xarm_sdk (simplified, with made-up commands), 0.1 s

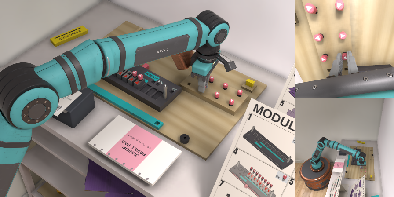R 862 -318 869, -1 0 -100, -100 -7 1, 14. Camera -62 -721 1820, 59 39 -71, 55 -84 -1
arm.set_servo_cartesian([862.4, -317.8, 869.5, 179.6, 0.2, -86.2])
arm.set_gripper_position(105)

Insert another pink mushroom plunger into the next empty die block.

arm.set_servo_cartesian([861.9, -317.5, 870.5, 180.1, -0.2, -94.2])
arm.set_gripper_position(66)
